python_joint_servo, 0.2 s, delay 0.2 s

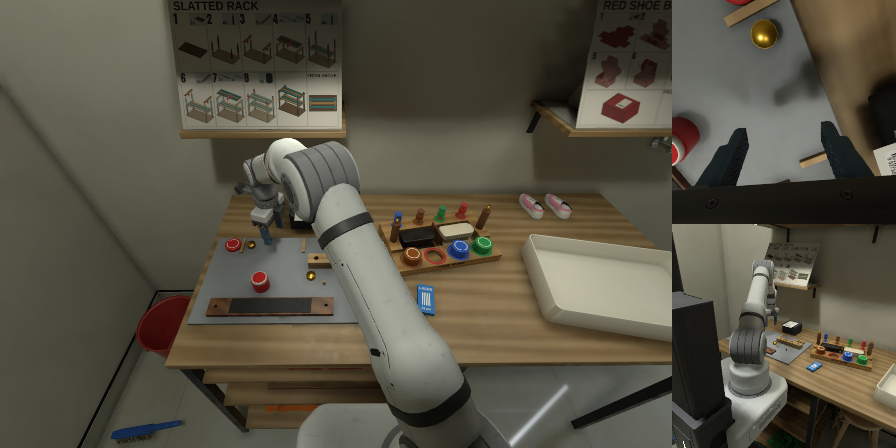R joints -31 52 71 0 57 -40, 633 341 90, -1 -1 -100, 94 -33 0, 66. Torso joints 498. Base. Head 0 44. Camera 6 150 733, 72 0 -69, 0 -100 0
arm.servo_j([-0.538, 0.906, 1.245, -0.003, 0.999, -0.692])
arm.gripper.move(0.066)
torso.move(0.498)
base.move(0.000, 0.000, 0.000)
head.move(0.000, 0.767)

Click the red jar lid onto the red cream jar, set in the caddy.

arm.servo_j([-0.650, 1.108, 0.841, 0.001, 1.193, -0.779])
